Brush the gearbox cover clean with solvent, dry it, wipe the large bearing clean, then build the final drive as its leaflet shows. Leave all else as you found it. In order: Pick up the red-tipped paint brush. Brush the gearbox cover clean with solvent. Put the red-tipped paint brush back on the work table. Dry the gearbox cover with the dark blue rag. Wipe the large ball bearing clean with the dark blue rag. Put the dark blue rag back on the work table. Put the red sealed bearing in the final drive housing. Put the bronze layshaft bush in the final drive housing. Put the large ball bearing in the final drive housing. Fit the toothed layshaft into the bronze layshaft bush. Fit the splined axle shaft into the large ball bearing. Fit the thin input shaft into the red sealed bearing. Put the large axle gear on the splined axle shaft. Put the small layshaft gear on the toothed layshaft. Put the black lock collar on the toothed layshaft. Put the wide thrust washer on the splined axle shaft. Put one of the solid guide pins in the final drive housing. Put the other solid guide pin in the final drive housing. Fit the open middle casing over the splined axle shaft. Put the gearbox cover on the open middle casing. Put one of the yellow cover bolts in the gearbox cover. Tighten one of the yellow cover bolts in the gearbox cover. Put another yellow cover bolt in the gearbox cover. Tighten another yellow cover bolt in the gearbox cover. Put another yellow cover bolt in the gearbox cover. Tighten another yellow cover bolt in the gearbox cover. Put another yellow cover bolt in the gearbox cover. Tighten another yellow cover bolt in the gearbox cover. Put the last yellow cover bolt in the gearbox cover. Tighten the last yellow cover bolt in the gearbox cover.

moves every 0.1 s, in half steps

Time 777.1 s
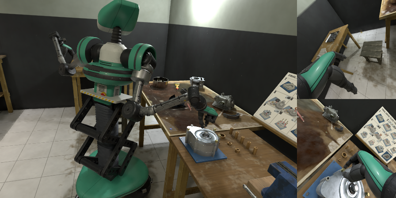C523 R576616458505600504588493547002t511534624i516558626m507545565r490543557l478541552e484608470 L327586668501600500449500414096t515512623i521394624m504394625r487393622l472396602e349592600

R500498500497436497500t504502500i500500499m500497505r500496505l500499504
R499498499497438497500t503502500m500498505r500499506l500499503
R499500499496438498500m500499504r500500504l500500502
R500500500496436498500r500501503
R500500500496436498500m499500502r500500502l501500502
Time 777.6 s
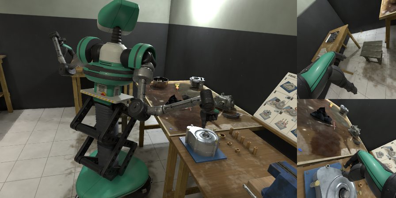C523 R576616458505600504547494588000t514535625i516559626m507543571r490540564l478540557e492601461 L327586668501600500449500414096t515512623i521394624m504394625r487393622l472396602e349592600

R500500500497438497500m499500502
R500500500497438497500i500498500m500501502l500500502
R499500501499456499500m500501501l500500501
R500500500499480501500
R499500499i500497499
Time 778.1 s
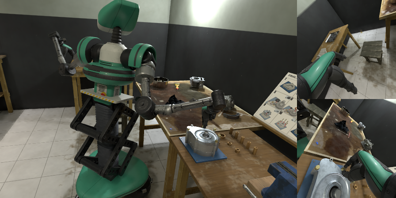C523 R576616458504600504511495599000t515536625i516559626m506543573r490540565l478539559e500595456 L327586668501600500449500414096t515512623i521394624m504394625r487393622l472396602e349592600

hold
hold
Ri501496499
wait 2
Rt500504500i500497499m500500501r500500501l500500501
Rt500505500i500498499
Rt500505500
Rt501504498i501493498
Rt502508497i502488497m500500497r500500497l501500498
Rt502512495i503484495
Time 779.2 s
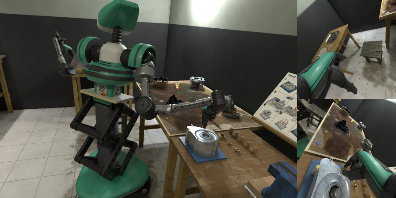C523 R576616458504600504512495599000t514539624i516559626m506544574r490540566l479539559e501595456 L327586668501600500449500414096t515512623i521394624m504394625r487393622l472396602e349592600

Rm500500497r500500497l501500497
R499498501m500500497r500500497
Rm500500497r500500497l501500498
Rm500500497r500500497l500500498
R500500500m500500497r500500497l500500498
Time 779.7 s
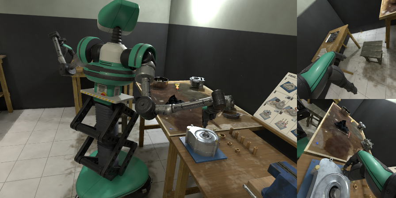C523 R576616458504600504512495599000t514539624i516558626m506544569r490540561l479540555e501595456 L328586668501600500449500414096t515512623i521394624m504394625r487393622l472396602e349592600

hold
Rm500500497r500501497l500501498
hold
Rm500500497l500501498
hold
Rm500501498r499501499l500501499
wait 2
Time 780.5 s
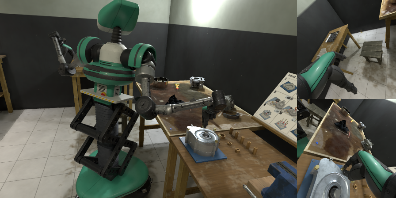C523 R576616458504600504512495599000t514540624i517557626m506545563r490542556l478541551e501595456 L327586668501600500449500414096t515512623i521394624m504394625r487393622l472396602e349592600

R500498500500522500500r500502499
R499498499503550500500
R499500499504570502500
R499500499506576503500
R500500500506576503500
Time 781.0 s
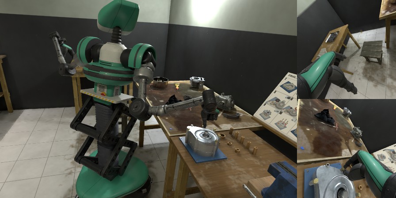C523 R576616458505600504553494585000t512541623i517556626m506545563r490543556l478542551e493600460 L327586668501600500449500414096t515512623i521394624m504394625r487393622l472396602e349592600

R500500500504574502500
R499498499503574503500
R497498500504576504500
R499498501504576502500
R499500501504572502500
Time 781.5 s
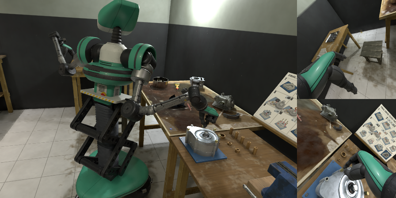C523 R576616457505600504594494533000t512544622i517553625m506545563r490543556l478542551e482607469 L327586668501600500449500414096t515512623i521394624m504394625r487393622l472396602e349592600

R500500500504570502500
R500500500504568502500t504497502i499504501m500499512r500497510l501497508
R499500501504566502500t504499502
R499500501503562503500i499503501
R501500501503560503500t504498501i500497499m500500502
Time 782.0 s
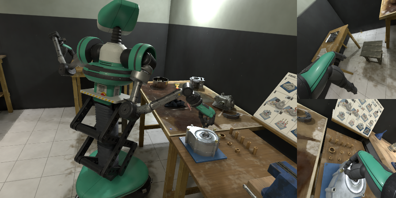C523 R576616457505600504596496474000t511545623i516557626m506544574r490540565l479539559e479611476 L327586668501600500449500414096t515512623i521394624m504394625r487393622l472396602e349592600

R501500501500492500500t504503499i501490497m500500498r500500499l500501499
R500500503499468499500t505508497i502486495m500500497r500500497l501500497
Rm500500497l501500497
Rm500500497r500500497l501500497
Ri502489496m500500497r500500497l501500497
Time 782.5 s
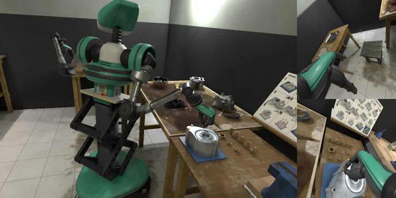C523 R576616457505600504597496477000t511545623i517553625m506544571r490540562l479539556e479611476 L327586668501600500449500414096t515512623i521394624m504394625r487393622l472396602e349592600

Rl500500498
R500500500t505505498i501492497r500501500l501500500
Rt505498500i500499499m500500503r500500502l500500502
Rt504493502i499504501m500500502l500501504
Rt504492502i499504501m500500502r500500502
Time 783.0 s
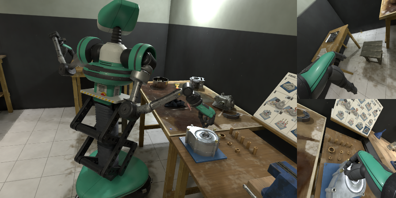C523 R576616457505600504597496477000t511543623i516555625m506544571r490540562l479539557e479611476 L327586668501600500449500414096t515512623i521394624m504394625r487393622l472396602e349592600

Rt504492502m500500502r500500502l500500503
Rt505492502r500500502
Rt505493502m500500502r500500502
Rt505496502m500500502r500500502
Rt505497501
